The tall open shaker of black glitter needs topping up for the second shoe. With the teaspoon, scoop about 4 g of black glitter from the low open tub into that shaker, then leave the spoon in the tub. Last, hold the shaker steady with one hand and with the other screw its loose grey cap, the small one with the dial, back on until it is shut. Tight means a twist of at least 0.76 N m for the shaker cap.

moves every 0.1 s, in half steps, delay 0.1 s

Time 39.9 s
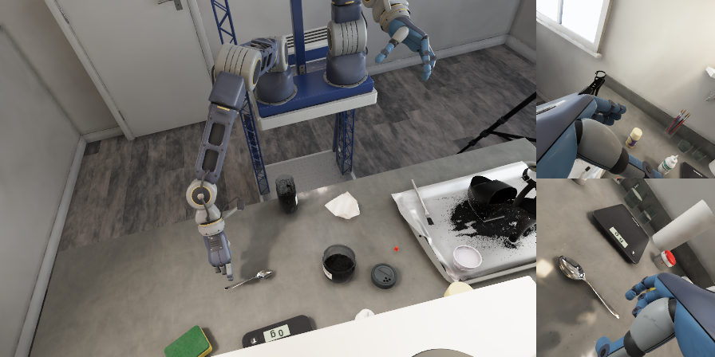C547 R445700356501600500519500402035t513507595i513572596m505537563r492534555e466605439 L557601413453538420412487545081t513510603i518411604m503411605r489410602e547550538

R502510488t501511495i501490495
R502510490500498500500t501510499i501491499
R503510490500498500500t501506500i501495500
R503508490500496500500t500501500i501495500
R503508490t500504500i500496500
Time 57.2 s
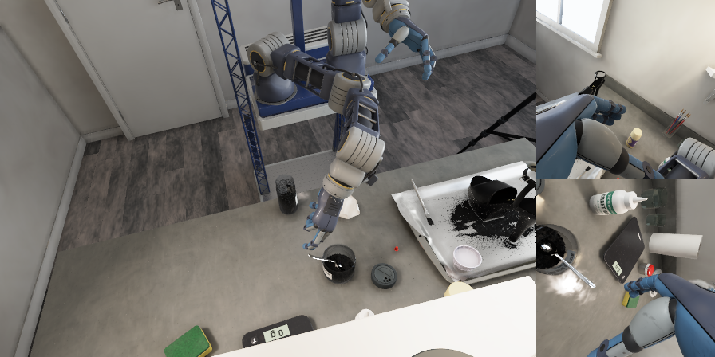C547 R501665360446579529483524404081t513490603i520589604m505590606r492534555e536640449 L557601413453538420412487545081t513510603i518411604m503411605r489410602e547550538

R562536532505498456500t500514501i500487501
R583540537503500444500t500511500i500490500m500489500
R595534537500500437500t500511500i500489500m500488500e535480534
R606524535496500433500t500512500i500490500m500488500e535476536
R609510527493502428500t500511500i500489500m500488500e529468533
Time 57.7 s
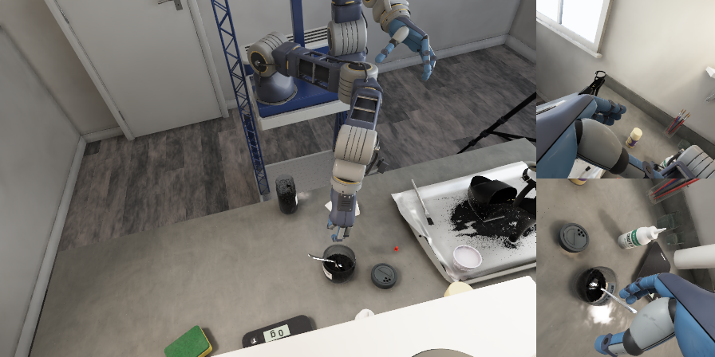C547 R519674367480593531495531405052t513507605i520571606m505573606r492534555e543636456 L557601413453538420412487545081t513510603i518411604m503411605r489410602e547550538

R611490517488506423500t500510500i500489500m500488500e524460530
R606474506482512420500t500508500i500494500m500494500e521458532
R594454496476518419500t500504500i500495500m500495500e519456533
R575440485474524421500t500500499i500498499m500498499e514460528
R552428476471530425500t500507498i500494499m500494498r500500499e510466524
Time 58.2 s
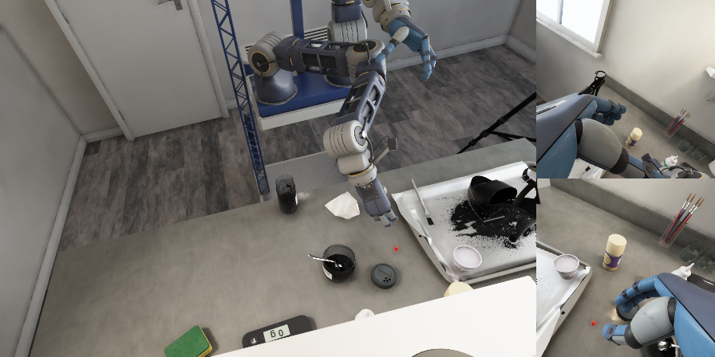C547 R550670370548586516505516401026t513521605i520559606m505559606r492534555e550626465 L557601413453538420412487545081t513510603i518411604m503411605r489410602e547550538

R527422470469536426500t500501500i500499500m500499500r500500501e503452521
R495422467469544428500r500500501e494444515
R467428467472550433500r500500501e488448510
R440444469475554438500i500501500
R417460473481558440500r500500499
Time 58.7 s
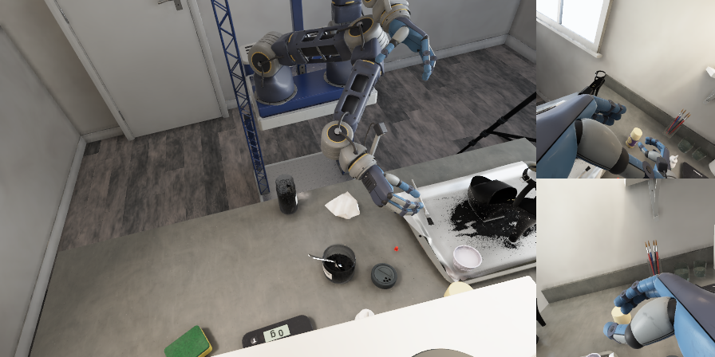C547 R554648359590530467467494406022t513522605i520556606m505557605r492534556e549612470 L557601413453538420412487545081t513510603i518411604m503411605r489410602e547551538

R401482483488560446500e509512505
R392502490494560448500e512520504
R391528499499560453500e510524502
R390548505507558457500e497506493
R399564513512552459500e492500489
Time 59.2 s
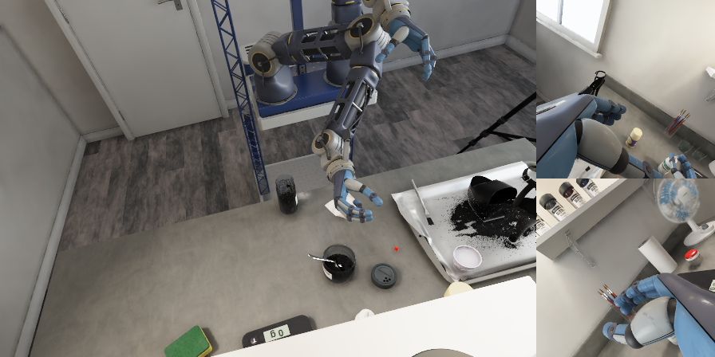C547 R529646354566491426427512433023t513522605i520557605m505557606r492534555e551614471 L557601413453538420412487545081t513510603i518411604m503411605r489410602e547550538

R410576519516546462500
R425590525520540465500
R435592528523536469500
R451592529525530471500
R463588529524524475500e481502477
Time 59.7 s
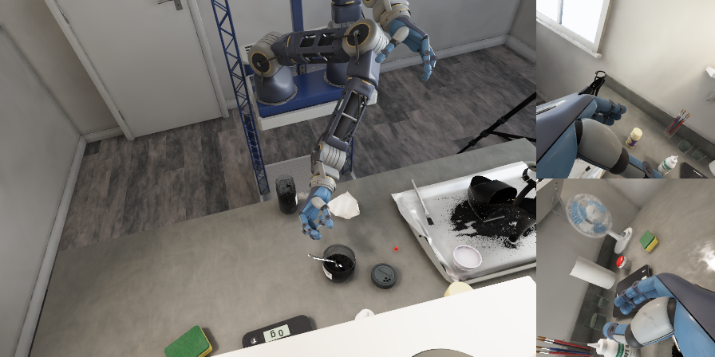C547 R505668358527490404416547472023t513522605i520557605m505557606r492534555e549615467 L557601413453538420412487545081t513510603i518411604m503411605r489410602e547550538

R474580526522520477500e481500479
R483566522517514482500e485502481
R492536513509508491500
hold
hold
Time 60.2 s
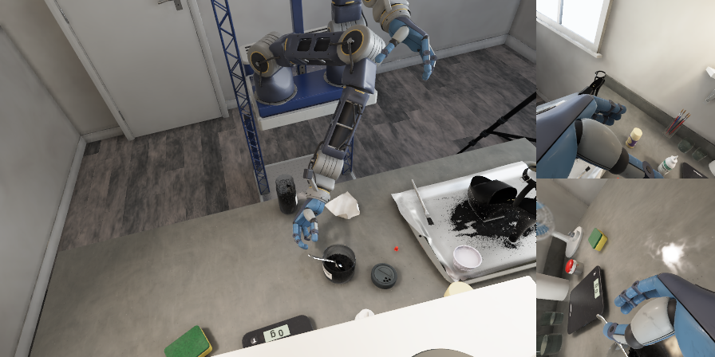C547 R498688364510503401423564494023t513522605i520557605m505557606r492534555e545616463 L557601413453538420412487545081t513510603i518411604m503411605r489410602e547550538

hold
hold
hold
hold
hold
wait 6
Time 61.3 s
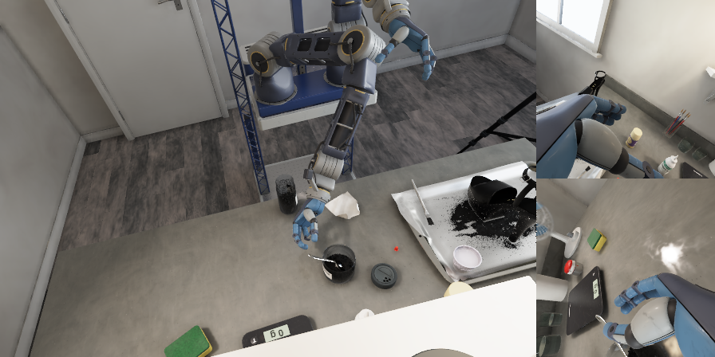C547 R498687363510503401423564495023t513522605i520557605m505557606r492534555e545616463 L557601413453538420412487545081t513510603i518411604m503411605r489410602e547550538

R502502484500502498500t500504500i500497500m500496500
R507506469500506498500t501510498i500495499m500495498
R507506467t500503500i500497500m500497500
R506504473500502498500t501511497i499494499m500494498r500500499
R501500480t499498501i500500501m500501501r500500501
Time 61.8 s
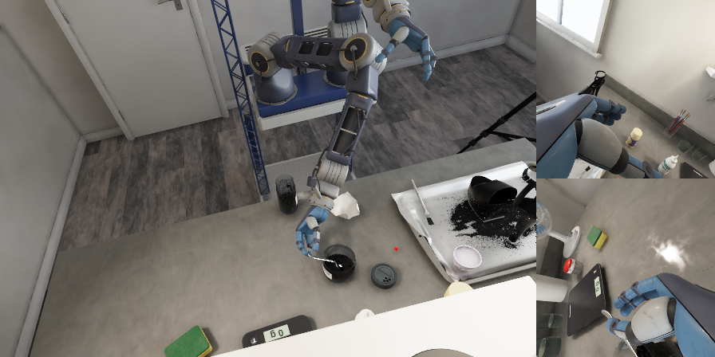C547 R499689357507503400424565497012t513528604i520552605m505552605r492534555e546622461 L557601413453538420412487545081t513510603i518411604m503411605r489410602e547550538

R502498488i500501500
R501498496r500500501
R498498500m500501500
hold
hold
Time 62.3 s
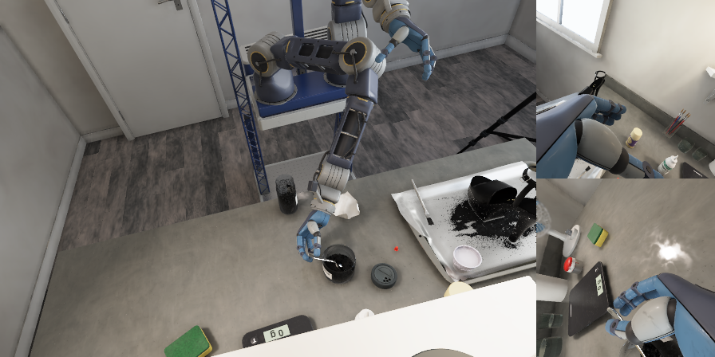C547 R500689355507504400424565497015t512526605i520553605m505553605r492534556e546624461 L557601413453538420412487545081t513510603i518411604m503411605r489410602e547550538

hold
hold
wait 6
Rt500503500i500498500m500498500
Rt500507499i500496500m500495500
R500498500i500496500
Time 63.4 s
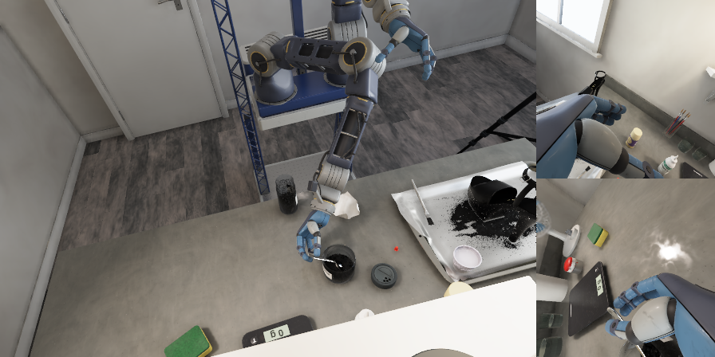C547 R500689355507503400424565497014t512526605i520553605m505553605r492534556e546624461 L557601413453538420412487545081t513510603i518411604m503411605r489410602e547550538

Rt500506500i500495500m500495500
Ri500495500m500495500
Rt500503500i500495500m500495500
Rt500504500i500495500m500495500
Rt500503499i500499500m500499500
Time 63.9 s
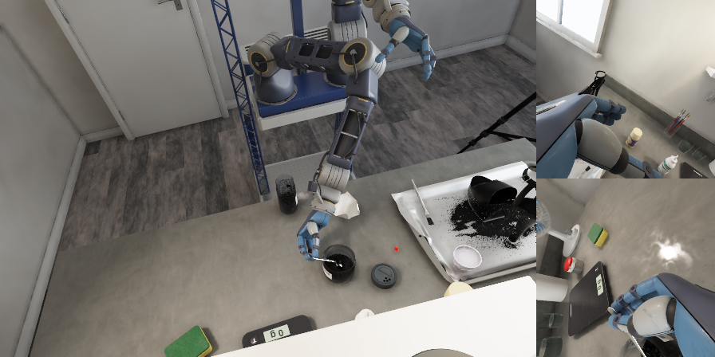C547 R500689354507503400424565497001t512533605i520546606m505546606r492534556e546624461 L557601413453538420412487545081t513510603i518411604m503411605r489410602e547550538

Rt501508497i499498498m500498498r500500499
Rt501512495i499497498m499496497r500500497
Ri499496498
Ri499495498
Rt501509497r500500498
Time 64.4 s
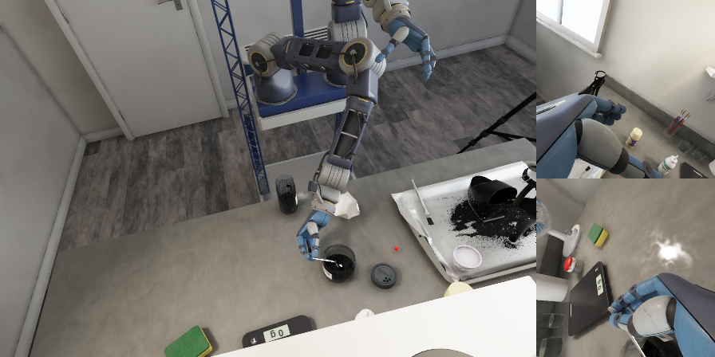C547 R500689354507503400424565497000t512535604i520546605m505545605r492534554e546624461 L557601413453538420412487545081t513510603i518411604m503411605r489410602e547550538

Rr500500498
hold
Rr500500498
hold
hold
Rr500501498
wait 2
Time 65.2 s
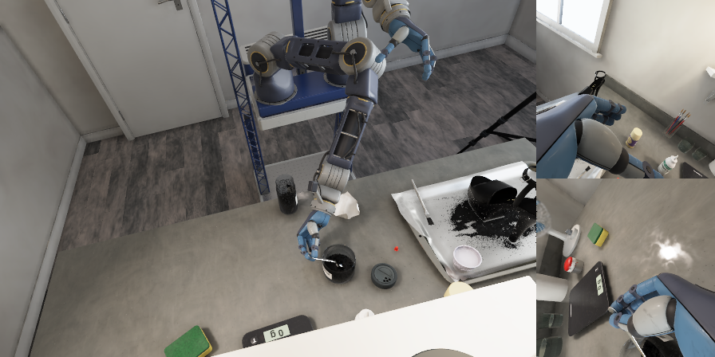C547 R500689354507503400424565497000t512535604i520546605m505545605r492534549e546624461 L557601413453538420412487545081t513510603i518411604m503411605r489410602e547550538

Rr500501498
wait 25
Rm500495497r500501500
hold
hold
hold
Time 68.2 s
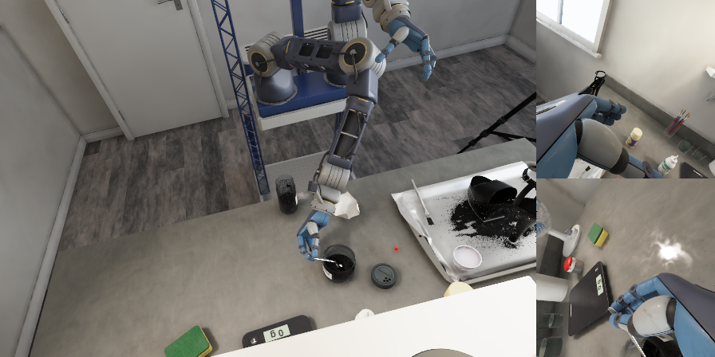C547 R500689354507503400424565497000t512535604i520546605m505545605r492536547e546624461 L557601413453538420412487545081t513510603i518411604m503411605r489410602e547550538

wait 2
R497492504498500502500
R495486503497500506500
R495480505497502510500
R495476507496504514500
R493472509497510518500
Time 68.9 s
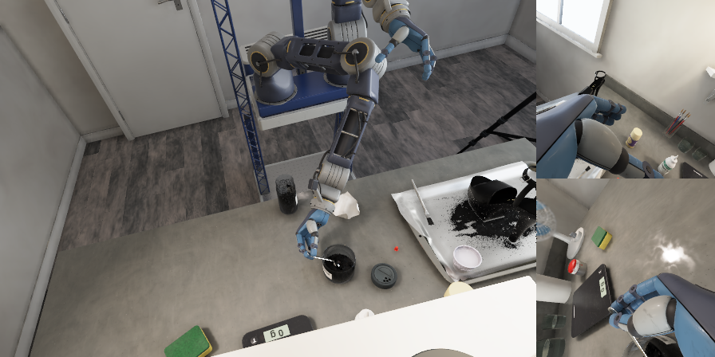C547 R499687355506502400422562496000t512535604i520546605m505545605r492536547e548625462 L557601413453538420412487545081t513510603i518411604m503411605r489410602e547550538

R497470510499514520500
R506468511499516520500e541676565
R510468512499516520500e514668555
R508472513499516518500e495620534
R502478510500512514500
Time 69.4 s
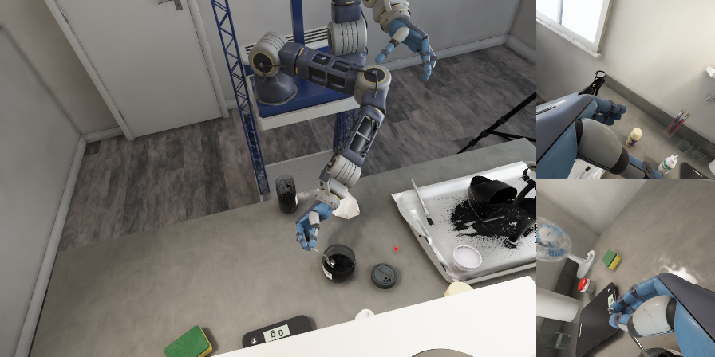C547 R499679357494501400412547506000t512535604i520545605m505545605r492536547e557658476 L557601413453538420412487545081t513510603i518411604m503411605r489410602e547551538

R501486506498508510500
hold
hold
hold
hold
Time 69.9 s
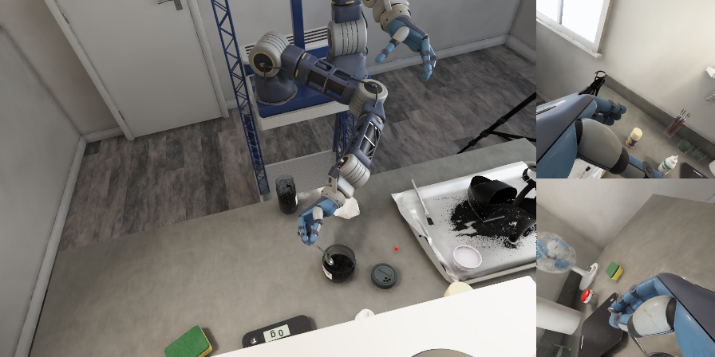C547 R499676358488500401409541511000t512535604i520545605m505545605r492536547e556668478 L557601413453538420412487545081t513510603i518411604m503411605r489410602e547550538

hold
R496498501
hold
hold
hold
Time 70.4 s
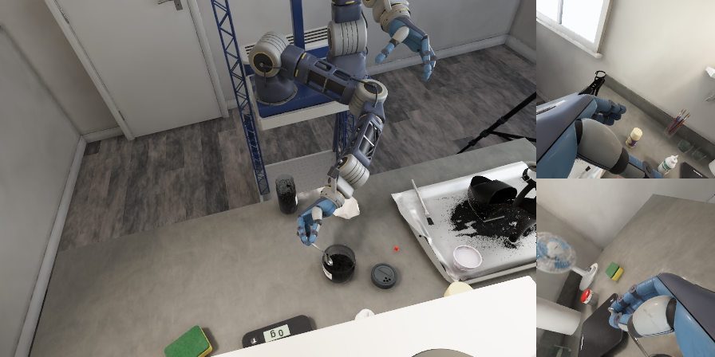C547 R499676358488500401409541511000t512535604i520545605m505545605r492536547e556668478 L557601413453538420412487545081t513510603i518411604m503411605r489410602e547550538

hold
Re507476497
Re510462498
Re509462495
R498498502e505470495
Re503476494
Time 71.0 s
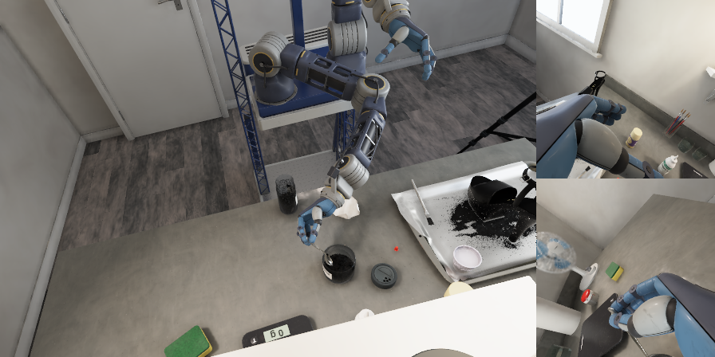C547 R499677358488500401409541511000t512535604i520545605m505545605r492536547e557662477 L557601413453538420412487545081t513510603i518411604m503411605r489410602e547551538

hold
hold
hold
R502510502500498500500
R506522501500496500500e495532505
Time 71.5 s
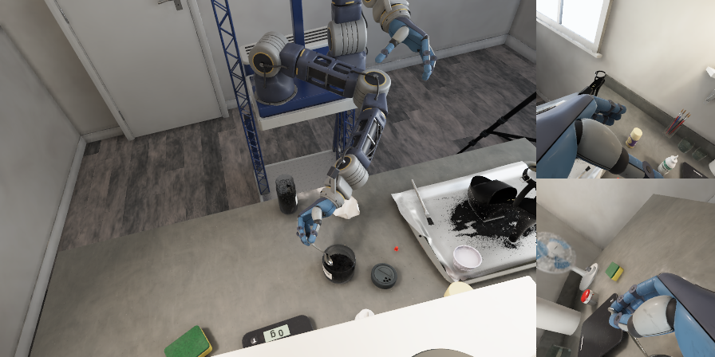C547 R499677358488500401409541511000t512535604i520545605m505545605r492536547e558659477 L557601413453538420412487545081t513510603i518411604m503411605r489410602e547551538

R508530501e491550509
R506530501e489546506
R504522501497500491500
R500516502497500481500
R498514502496500475500
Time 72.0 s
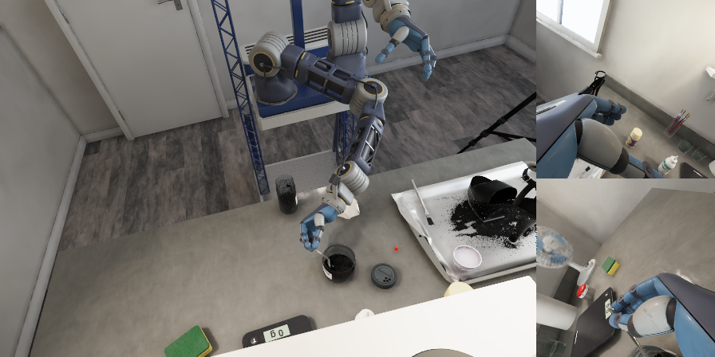C547 R500684358489500401410543509000t512535604i520545605m505545605r492536547e556667478 L557601413453538420412487545081t513510603i518411604m503411605r489410602e547550538

R498516502496500471500e506456489
R500518502496500471500e504456488
R502516502498500473500e502454486
R504514501497500477500e500462488
R506510501499500482500e500468490
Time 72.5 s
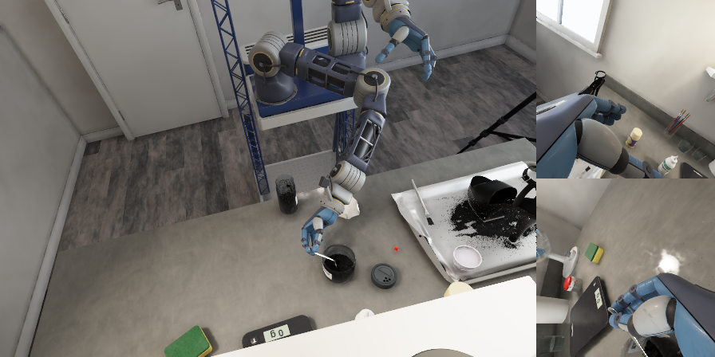C547 R501689358489499401423564508000t512535604i520545605m505545605r492536547e557656475 L557601413453538420412487545081t513510603i518411604m503411605r489410602e547550538

R504504503498500486500e498466488
R498502502498500486500
R490498502498500484500
R483500503497500479500
R481500505496500473500
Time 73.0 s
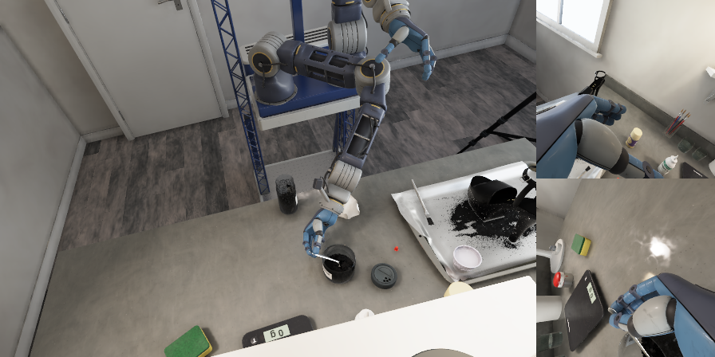C547 R500691358489499401434575507000t512535604i520545605m505545605r492536547e556642471 L557601413453538420412487545081t513510603i518411604m503411605r489410602e547551538

R481498505497500469500
R485498504495500465500
R485504504496498463500e389410446
R486504502496498463500e382426450
R488502502496500463500e383442458
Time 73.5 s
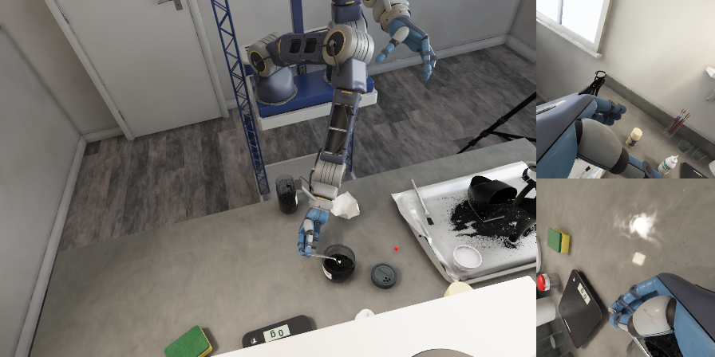C547 R496691359488499401458591504000t512535604i520545605m505545605r492536547e532608454 L557601413453538420412487545081t513510603i518411604m503411605r489410602e547551538

R491498503495500465500e392454467
R493492503495498467500e396462476
R493486503497498467500e401466485
R493482503497500467500e404470491
R495480503497500469500e408476494
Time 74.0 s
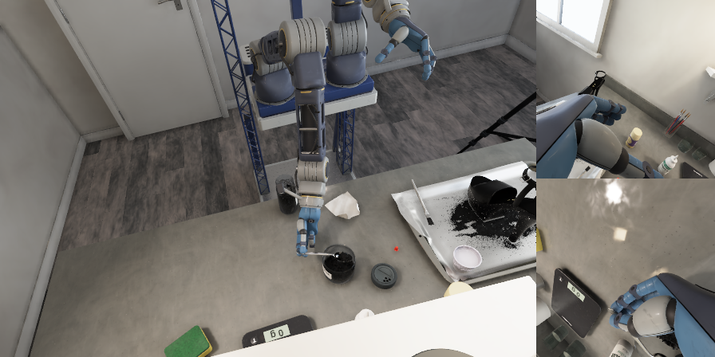C547 R494690359488498401489599499000t512535604i520545605m505546605r492536547e504596446 L557601413453538420412487545081t513510603i518411604m503411605r489410602e547551538

R496482501496498473500e418484495
R496488501497498483500e448492498
Re480498499
hold
R500498502
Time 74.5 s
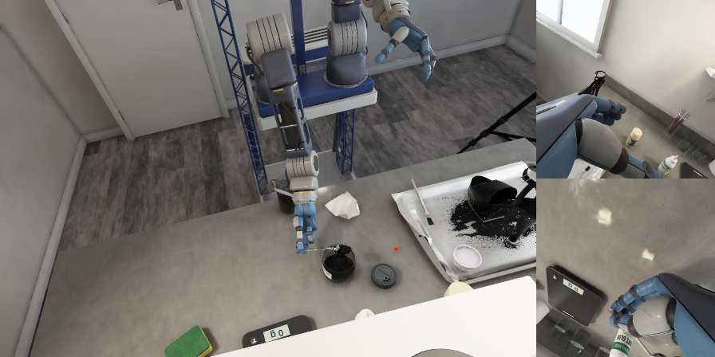C547 R493687359488498401508600497000t512535604i520545605m505546605r492536547e487592445 L557601413453538420412487545081t513510603i518411604m503411605r489410602e547550538

hold
hold
hold
R500498502
R497494504
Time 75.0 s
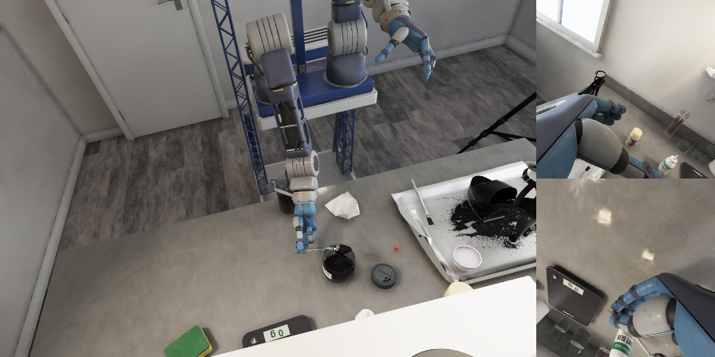C547 R493687359488498401508600497000t512535604i520545605m505546605r492536547e487592445 L557601413453538420412487545081t513510603i518411604m503411605r489410602e547550538

R488476510502494498500e460480512
R479456519503488494500e419466524
R468450523503480494500e394466530
R464456527503474496500e383474535
R459468530503470496500e375486539
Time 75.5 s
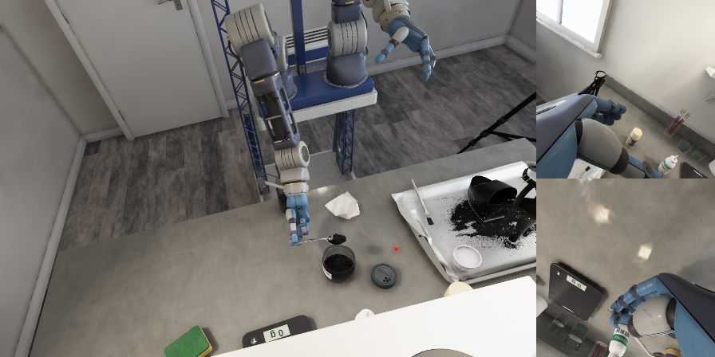C547 R489680362496500400511599500000t512535604i520545605m505546605r492536547e473586450 L557601413453538420412487545081t513510603i518411604m503411605r489410602e547551538

R456478534503468494500e370502543
R454488535503464496500e361518547
R456496538500462498500e357536551
R455498540498462498500e357552559
R459500540500460498500e367564564
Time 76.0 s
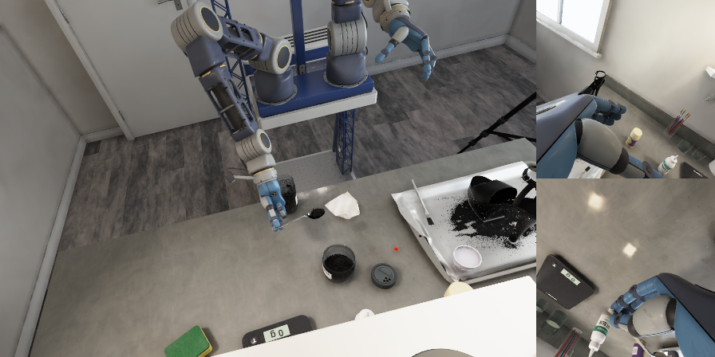C547 R478676371529502404513599506000t512535604i520545605m505546605r492536547e431590464 L557601413453538420412487545081t513510603i518411604m503411605r489410602e547550538

R461500541500460500500
R464500539498462500500
R468502540498464498500
R472504538500466498500
R478502535500470500500
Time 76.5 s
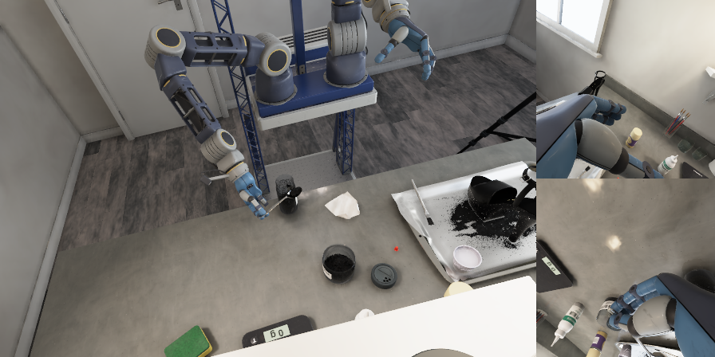C547 R469676382560502420511599510000t512535604i520545605m505546605r492536547e406610481 L557601413453538420412487545081t513510603i518411604m503411605r489410602e547550538

R483502532500474500500
R488502528500478500500
R489502521498484500500
R496500512498490500500
R499498506
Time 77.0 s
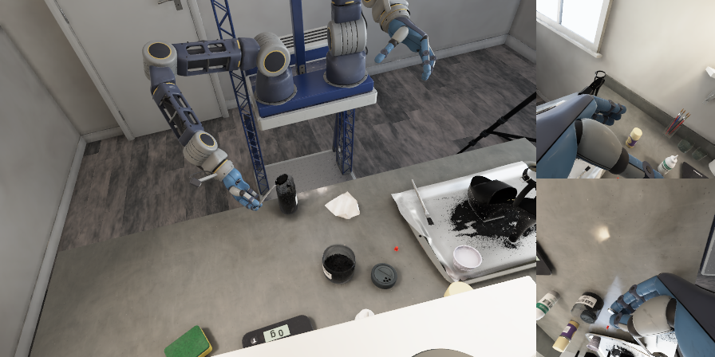C547 R465677389574502433508599511000t512535604i520545605m505546605r492536547e400618487 L557601413453538420412487545081t513510603i518411604m503411605r489410602e547550538

hold
hold
hold
hold
R504498503t502510496i499497499m500494497
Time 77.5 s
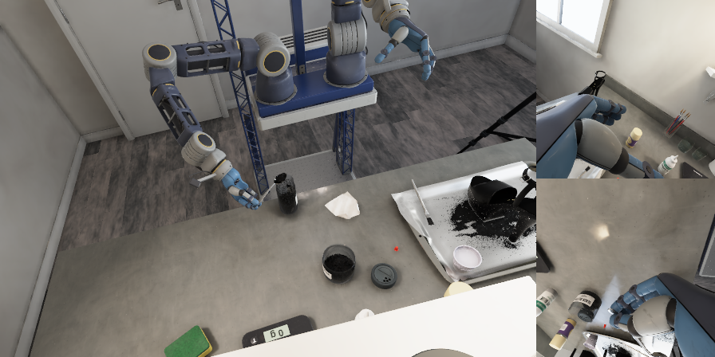C547 R465677389575501434508599511000t512535604i520545605m505546605r492536547e399619488 L557601413453538420412487545081t513510603i518411604m503411605r489410602e547550538

hold
R504498503
hold
hold
hold
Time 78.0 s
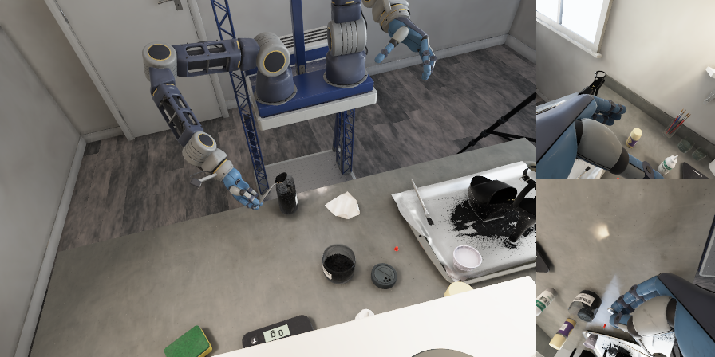C547 R466677389575501434508599512000t512535604i519545605m506546605r492536547e399619488 L557601413453538420412487545081t513510603i518411604m503411605r489410602e547550538

R500494500488500510500
R498488500477502521500
R500482502472500524500
R501474504472500524500
R503470507472500526500
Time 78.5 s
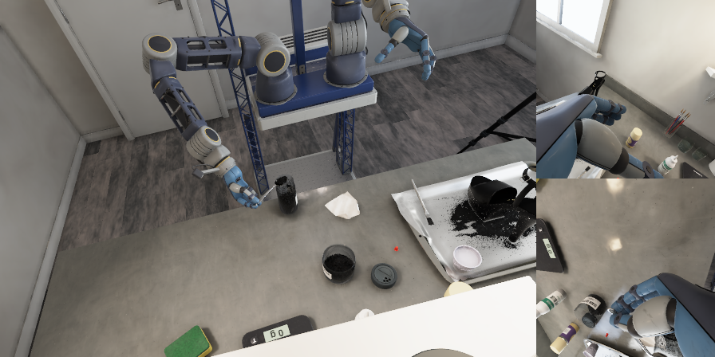C547 R466675389575501434494600495000t512535604i519545605m506546605r492536547e401613488 L557601413453538420412487545081t513510603i518411604m503411605r489410602e547550538

R507466507472500526500
R507466509470500526500
R508466511470500526500
R512468514472500526500e565416486
R514468516472500524500e571422485
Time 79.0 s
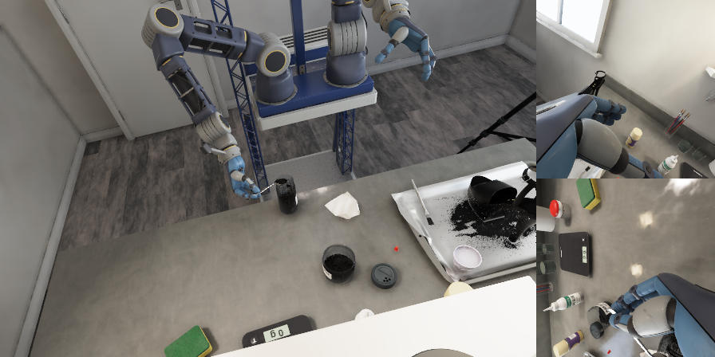C547 R467666391575501434471591469000t512535604i519545605m506546605r492536547e411594488 L557601413453538420412487545081t513510603i518411604m503411605r489410602e547550537

R513468518470500524500e569434486
R513470520470502526500e561448487
R517472521472502526500e552458488
R519474521472500526500e545470487
R519476523472500526500e538478488
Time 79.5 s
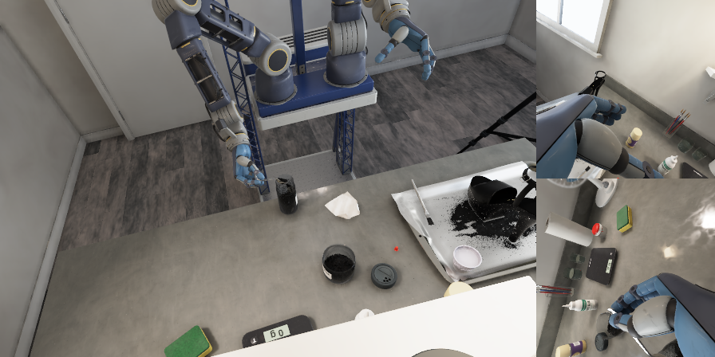C547 R471659396574501433452570447000t512535604i519545605m506546605r492536547e428577484 L557601413453538420412487545081t513510603i518411604m503411605r489410602e547550538

R518478525472500524500e530486486
R518482525474500522500e522494487
R517486521479500519500e514498488
R512490514486500510500e507502491
hold
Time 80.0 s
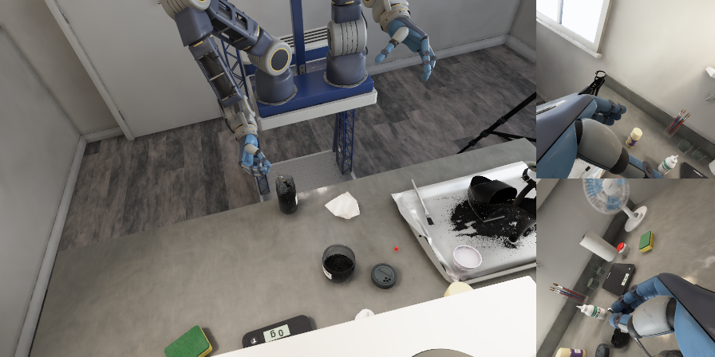C547 R476654401574501433440545434000t512535604i519545605m506546605r492536547e435573481 L557601413453538420412487545081t513510603i518411604m503411605r489410602e547550538

hold
hold
hold
hold
hold
R500488502t503510497i500497499m499493497
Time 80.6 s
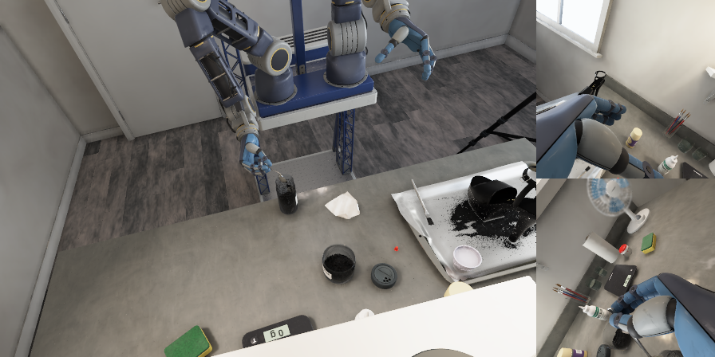C547 R476654401574500433440544433000t512535604i519545605m506546605r492536547e436573481 L557601413453538420412487545081t513510603i518411604m503411605r489410602e547551538

R500476500
R498466500502504498500
R496462499502508498500
R499470492502512498500
R507480483500514498500
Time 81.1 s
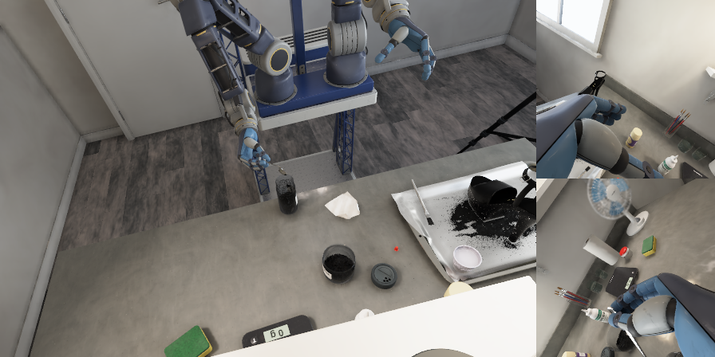C547 R475647400571500430438546436000t514535605i520546605m506545605r492536547e442567486 L557601413453538420412487545081t513510603i518411604m503411605r489410602e547551538

R514490472500518500500
R519496467500522500500
R523500459500528498500
R525504455500532498500
R530504450500534500500
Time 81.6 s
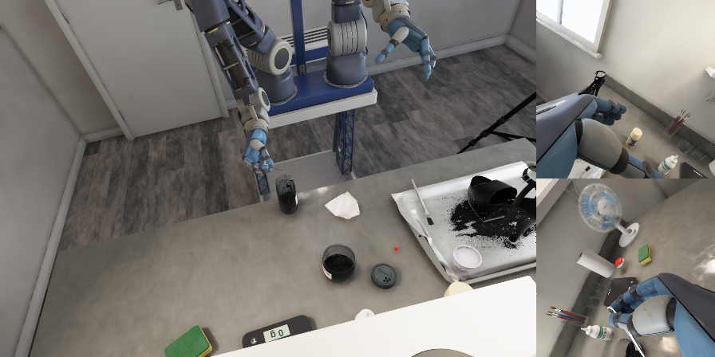C547 R479646392558500419428547448000t514535605i520546605m506545605r492536547e449567479 L557601413453538420412487545081t513510603i518411604m503411605r489410602e547551537

R532504448500536500500
R535510447500538498500
R537520445500538498500
R537526445502538498500t500510496m499495497
R536526449502538498500
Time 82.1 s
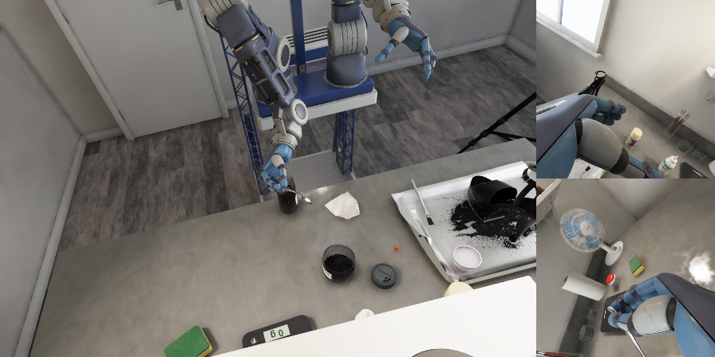C547 R487649377529499404416547474000t514535605i520546605m506545605r492536547e463575462 L557601413453538420412487545081t513510603i518411604m503411605r489410602e547551538

R536526453500536498500
R535530455500532498500
R533536458500530500500
R530538464500526500500
R525540471498520500500
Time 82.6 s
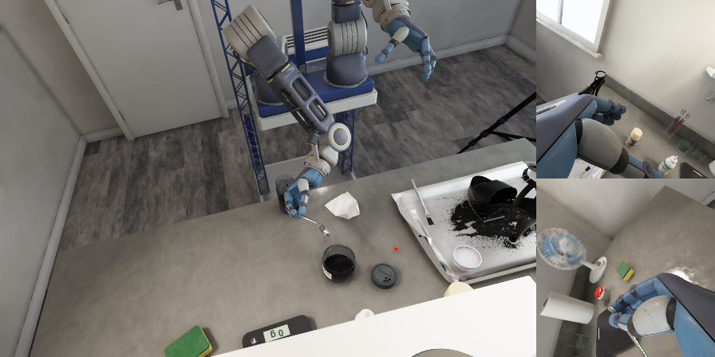C547 R496658363498500400413548502000t513535604i520546605m506545605r492536547e477590446 L557601413453538420412487545081t513510603i518411604m503411605r489410602e547551538

R517540480498516498500
R510540489e514548476
R503536496500502500500
R500522502
hold
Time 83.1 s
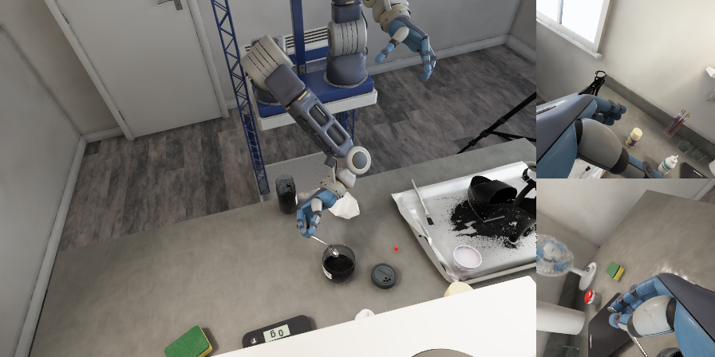C547 R499669358486500401414549512000t513535604i520546605m506545605r492536547e484604438 L557601413453538420412487545081t513510603i518411604m503411605r489410602e547551538

hold
hold
hold
R498498502
R496498501
hold
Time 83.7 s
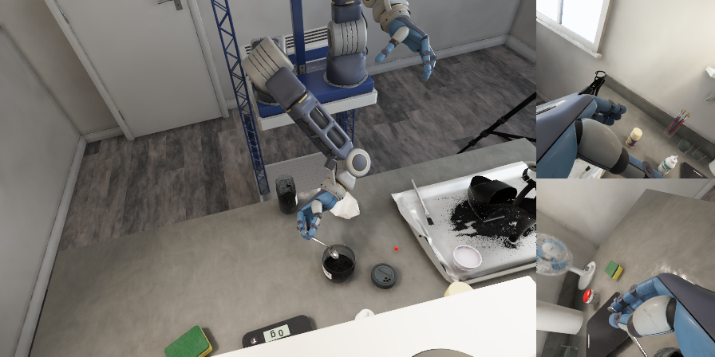C547 R499670358486500401414549512000t513535604i520546605m506545605r492536547e484605438 L557601413453538420412487545081t513510603i518411604m503411605r489410602e547551538

hold
hold
R504518503501502508500
R506538503502506516500
R506546501502504514500
R506540501501502508500
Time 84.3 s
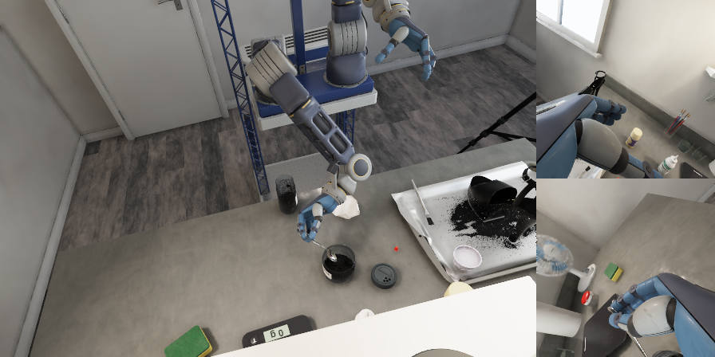C547 R499674358484500401411544514000t513535604i520546605m506545605r492536547e487609437 L557601413453538420412487545081t513510603i518411604m503411605r489410602e547551538

R506536503
R504530503
R500520502499500492500
R500514502497500481500
R500514502496500475500
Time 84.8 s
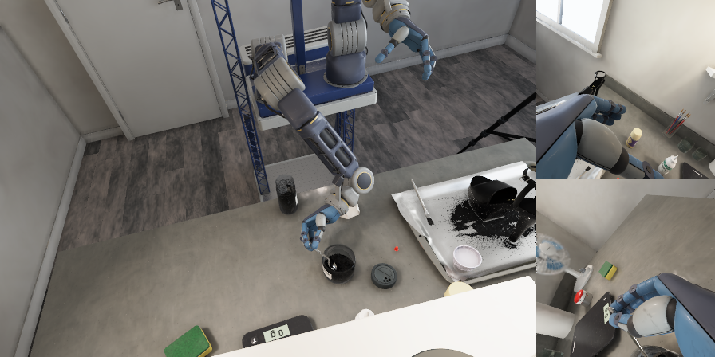C547 R500684358483500401411542515000t513535604i520546605m506545605r492536547e490616434 L557601413453538420412487545081t513510603i518411604m503411605r489410602e547551538

R498516502496500473500
R500518502496498471500
R502518502498498471500
R506514503497500477500
R506510501497500483500
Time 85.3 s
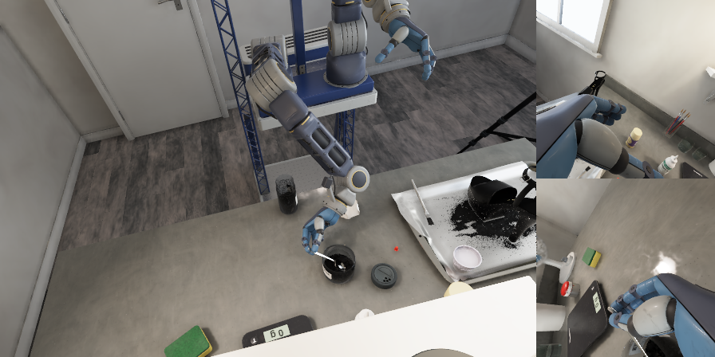C547 R501689358484501401425565513000t513535604i520546605m506545605r492536547e483617434 L557601413453538420412487545081t513510603i518411604m503411605r489410602e547551538

R508504501498500488500
R504496501499500492500
R498488502499500492500
R491486503498500488500
R487488504497500481500e465488505
